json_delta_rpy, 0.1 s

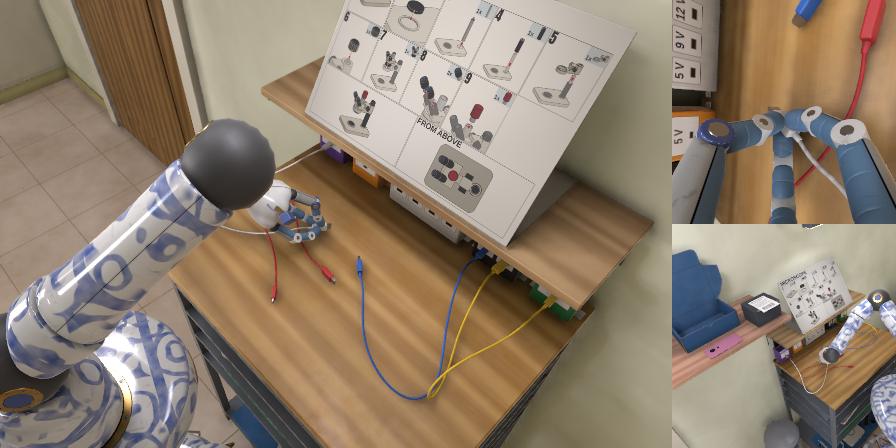R 523 198 897, 70 -22 -68, -65 19 -74, 3, tips 0 -8 145, 9 4 145, -10 5 146. Camera 259 -422 1655, 30 60 -75, 90 -44 0

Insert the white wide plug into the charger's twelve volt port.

{"arm": {"grip": 0.15}}
